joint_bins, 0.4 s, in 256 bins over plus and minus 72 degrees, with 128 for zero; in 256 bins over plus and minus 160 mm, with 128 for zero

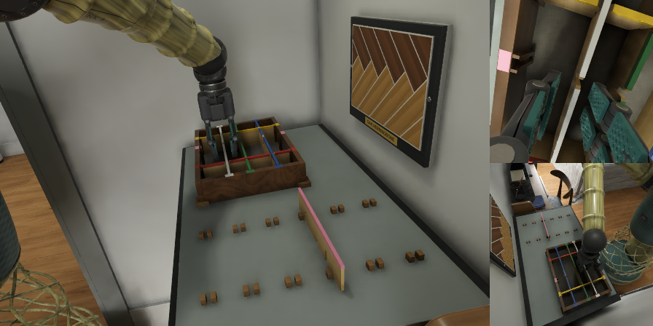R joints 120 4 62 93 -59 -66 -20, 681 195 66, 0 0 -100, 100 7 0, 35. Torso joints 481. Camera 730 -582 410, 0 89 -45, 99 -6 -13

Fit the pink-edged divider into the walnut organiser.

131 130 129 127 131 125 125 80 128
